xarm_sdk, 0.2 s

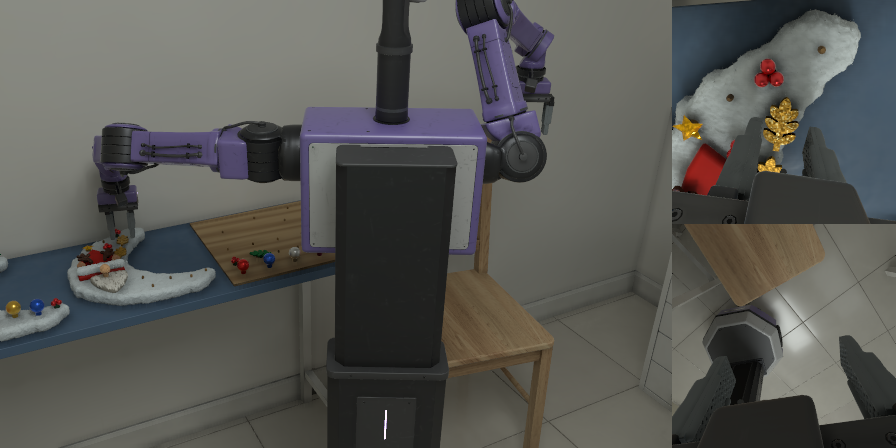R 451 -348 344, 0 0 -100, 0 -100 0, 94. L 401 662 63, 0 0 -100, 24 -97 0, 38. Base. Camera -1256 80 927, 89 2 -45, 2 -100 1
right.set_servo_cartesian([451.4, -347.9, 343.7, 180.0, 0.0, 0.0])
right.set_gripper_position(850)
left.set_servo_cartesian([400.5, 661.8, 63.2, -179.9, 0.0, 13.6])
left.set_gripper_position(345)
base.move(0.0, 0.0, 0.0)

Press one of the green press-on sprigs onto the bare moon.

right.set_servo_cartesian([450.9, -348.6, 343.5, 180.0, -0.1, 0.0])
left.set_servo_cartesian([397.5, 598.2, 84.8, -180.1, -1.2, 22.4])
